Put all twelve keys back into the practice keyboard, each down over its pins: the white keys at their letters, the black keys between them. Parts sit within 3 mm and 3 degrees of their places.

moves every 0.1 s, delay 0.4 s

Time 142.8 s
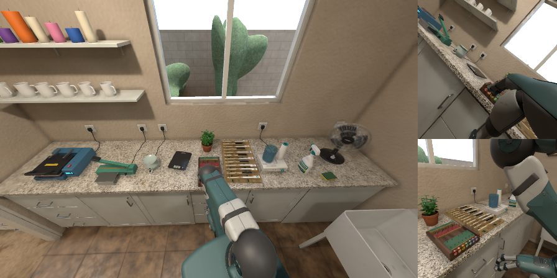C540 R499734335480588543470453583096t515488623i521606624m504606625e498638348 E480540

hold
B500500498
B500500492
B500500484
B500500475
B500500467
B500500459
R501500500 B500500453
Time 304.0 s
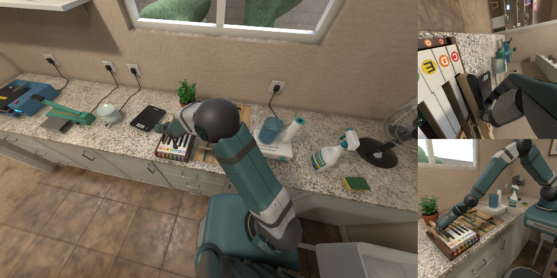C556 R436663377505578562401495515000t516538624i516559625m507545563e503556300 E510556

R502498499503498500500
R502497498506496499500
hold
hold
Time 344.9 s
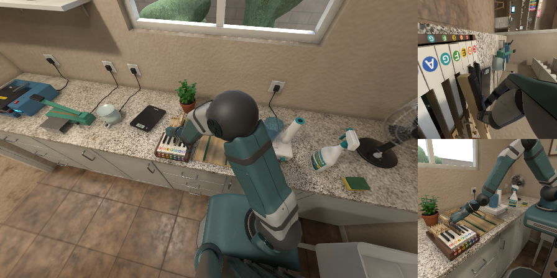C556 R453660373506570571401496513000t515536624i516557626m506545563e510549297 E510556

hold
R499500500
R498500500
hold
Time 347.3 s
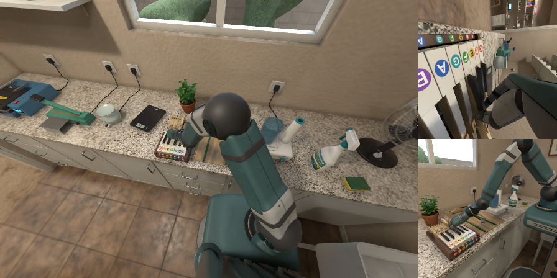C556 R452667373506571570401494515000t515536624i516557626m506545563e508553300 E510556

Rt501497500i500503500
Rt501496500i500504500
hold
hold
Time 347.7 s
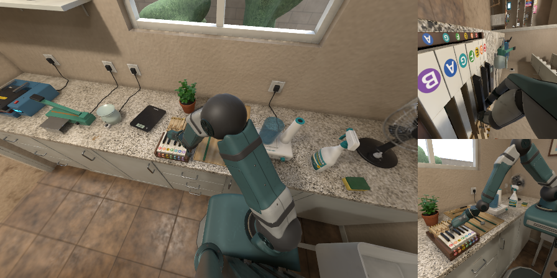C556 R452669373506571570401493515001t514536624i516557626m506545563e507555301 E510556

hold
R500499500
R500495500t501498501
R500489500t501496501i499502500m500500502
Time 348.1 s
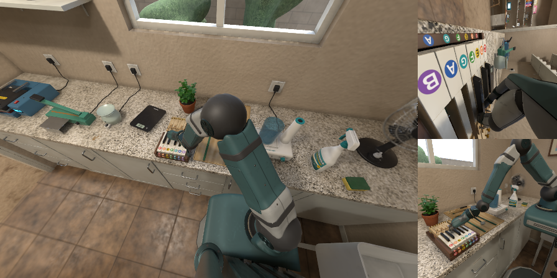C556 R452669373506571570401493515005t514533624i516561626m506545563e507555301 E510556

R500478500t500499501m500498504
R500469500m500499508
R500470500t500501500m500499504
R500477500m500500502
R500488500m500500502
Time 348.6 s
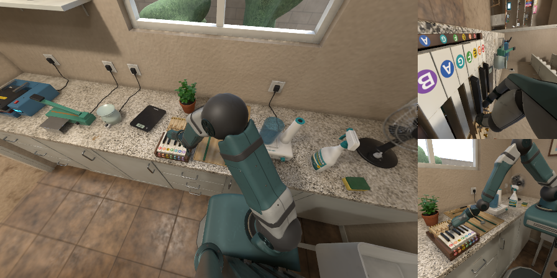C556 R452667373506571570401493515008t515530624i516562626m506545563e508553300 E510556

hold
hold
Rm500500502
R501500502m500500502
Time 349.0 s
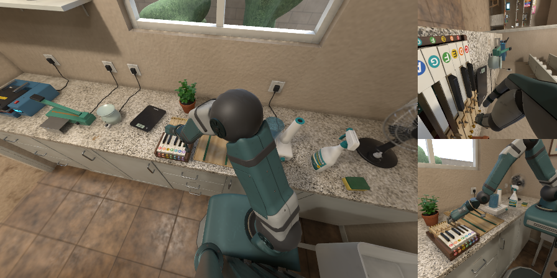C556 R452656373506571570401493515008t515530625i515564626m506544569e512547295 E510556

R506499506498503502500m500500502
R512499513495507504500m500500502
R522498524491514507500m500500502
R532498533487519509500
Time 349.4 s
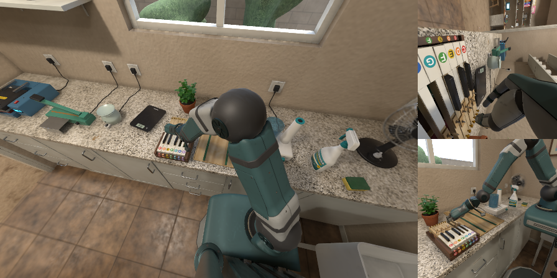C556 R452655373506571570401493515008t515530625i515564626m506543571e513546294 E510556

R540498539485523511500
R545498541485526513500
R548498540485527514500
R551498538486527514500
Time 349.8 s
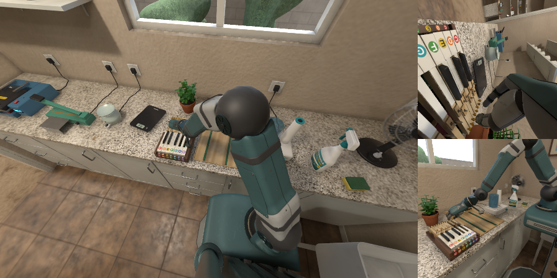C556 R459655380510578562405488530008t515530625i515564626m507543574e515547296 E510556

R554498536487527514500
R555499534488528514500
R557499532488528514500
R559499530489528514500
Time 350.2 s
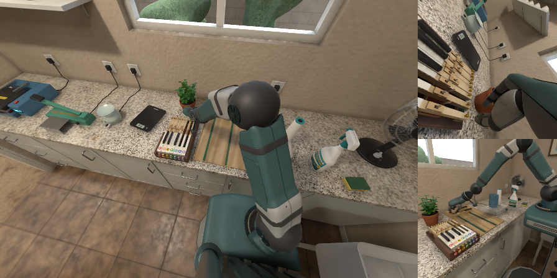C556 R477655395512591539426483565008t515530625i515564626m507543574e521548302 E510556

R561499528490529514500
R562500525491529514500
R562502522492529514500
R558505519493527513500
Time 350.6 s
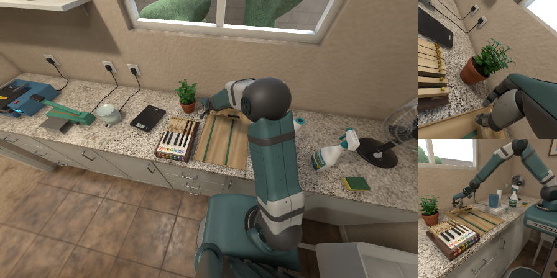C556 R498655408504598518461485591008t515530625i515564626m507543574e529550308 E510556

R548514513494522510500
R535522509496515507500
R519525504499508503500
R508522502500503501500
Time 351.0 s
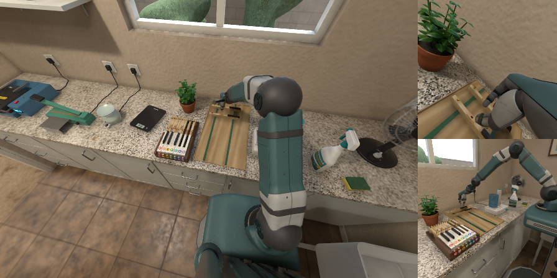C556 R522655417488599506503494600008t515530625i515564626m507543574e539553313 E510556

R503512500
R501504500
hold
hold
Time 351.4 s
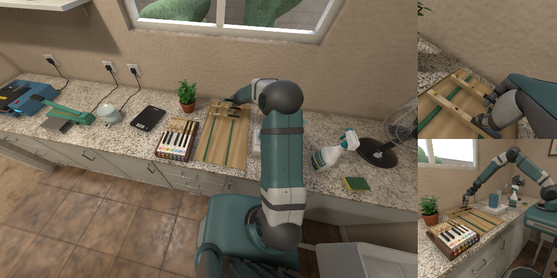C556 R533663420480598504522500598008t515530625i515564626m507543574e544558319 E510556

hold
R500504500
R500509499
R500516500
R500520500
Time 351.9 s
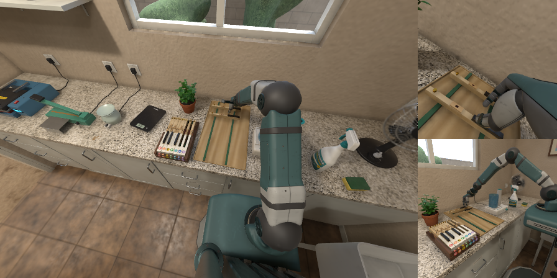C556 R534666421480598504522500598008t515530625i515564626m507543574e544560320 E510556

R500520500
R500517500
R500511500
R500507500
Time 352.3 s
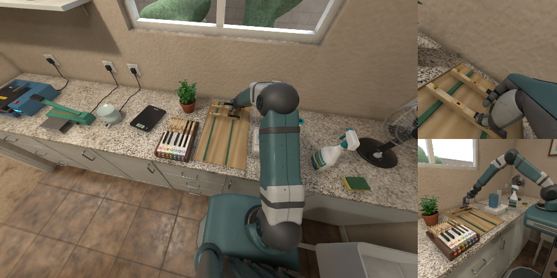C556 R534670421480598504522500598008t515530625i515564626m507543574e544562322 E510556

hold
R500501500
Rt500506500i501493500
hold
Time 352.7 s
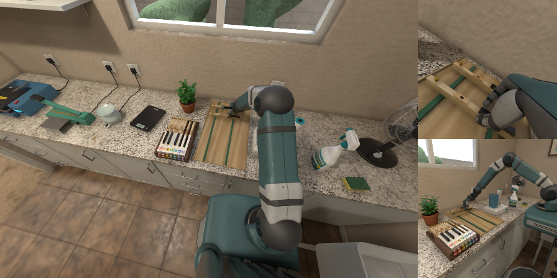C556 R534676421480598504522500598008t515530625i515564626m507543574e544566324 E510556

Rt500506500i501493500
Rt500506500i501493500
Rt501504499i501495499
Rt501507497i501492496m500500498
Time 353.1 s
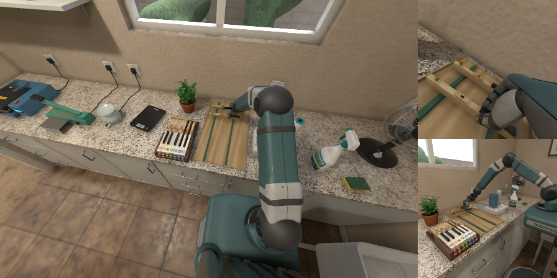C556 R533677421480598504522500598004t515533625i515561626m507543574e544566325 E510556

Rt501511495i502488494m500500497
Ri502490495m500500497
R500498500m500500497
R500493500m500500497
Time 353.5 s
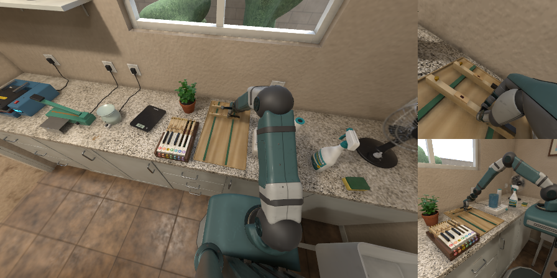C556 R533677421480598504522500598000t515535625i516557627m507543574e544566325 E510556

R500485500
R500475499t501510497m500500497
R500469499
R500472500t502510497m500500497
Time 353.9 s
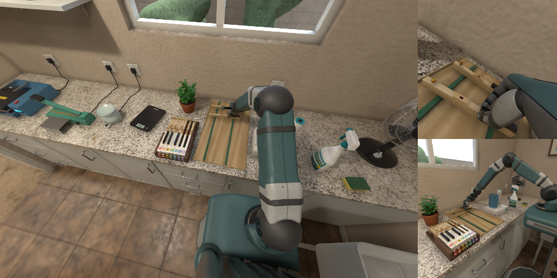C556 R533676421480598504522500598000t515536624i517557626m507544570e544566325 E510556

R500479500
R500489500m500500497
R500496500
hold
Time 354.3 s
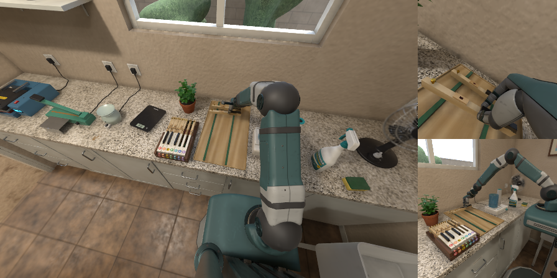C556 R534666420480598505522500598000t515536624i517557626m507544567e544561321 E510556

Rm500501498
R500500499
R499500491
R498500480
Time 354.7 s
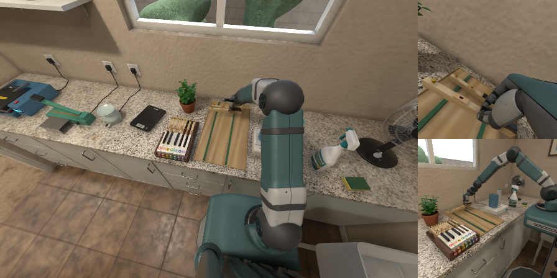C556 R534662420480598504522500598000t515536624i517557626m507544564e544558319 E510556

R497499462501501501500
R496500447501501502500
R496500438501501502500
R496501435500501502500
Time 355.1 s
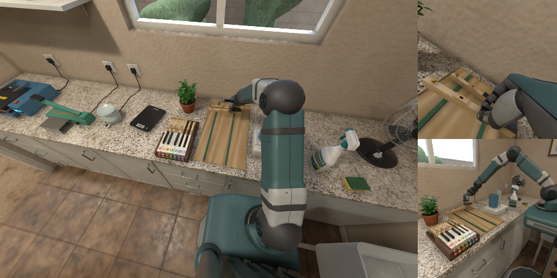C556 R533662418480598504522500598000t515536624i517557626m507545563e544557318 E510556

R497505438500502503500
R498511444
R499520460500501501500
R499527476
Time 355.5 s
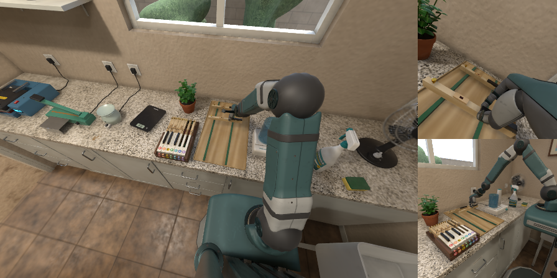C556 R532662397478597507523499597000t515536624i517557626m507545563e544547308 E510556

R499528490
R499523497499500500500
R500515500
R500508500t502508498i501492497
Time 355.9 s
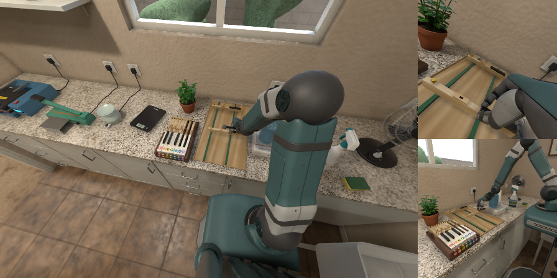C556 R531668377475597508525498597000t515536624i517557626m507545563e544541300 E510556

R500504500t500503499i500497499
Rt500499500i500501500
Rt500497500i500503500
Rt500495500i500505500
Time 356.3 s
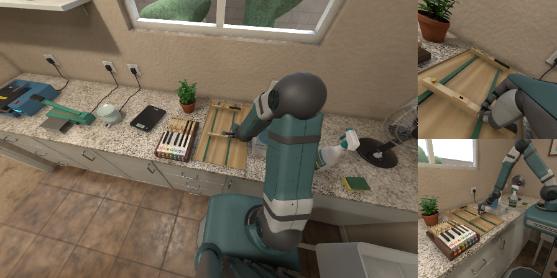C556 R531676375475597507525499597000t515536624i517557626m507545563e543546306 E510556

hold
Rt500498500i499504500m500499503
Rm500499504
R500498500m500497506
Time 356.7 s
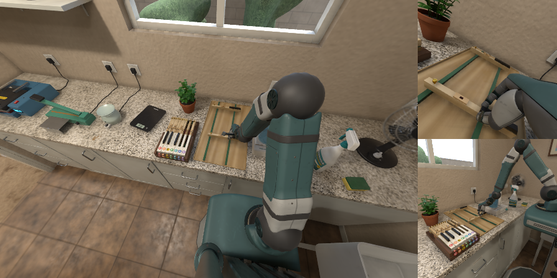C556 R531677375475597507525499597003t515533624i516559626m507545563e543547307 E510556

R500491500t500499500m500500507
R500481500
R500471500499497497500m500501503
R499467500496492494500m499500502
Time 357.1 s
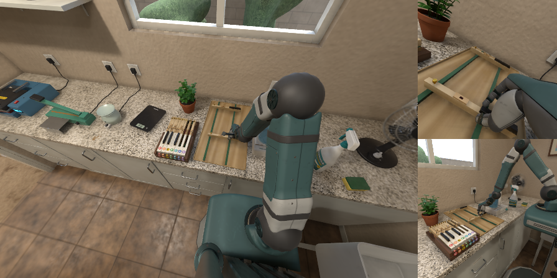C556 R531677375475597507525499597008t515531624i516564626m507544566e543547307 E510556

R498473501493485489500m499500502
R497484502490479485500m500500502
R496492503488474483500
R496495503487472483500
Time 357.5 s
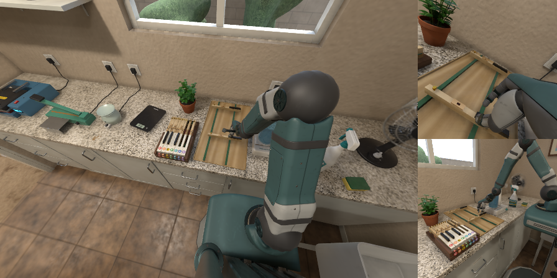C556 R531668375477597506522500597009t515530624i516564626m507543572e543542301 E510556

R496497502487471484500
R496498502487470486500
R496498502487469487500
R497498501487468488500
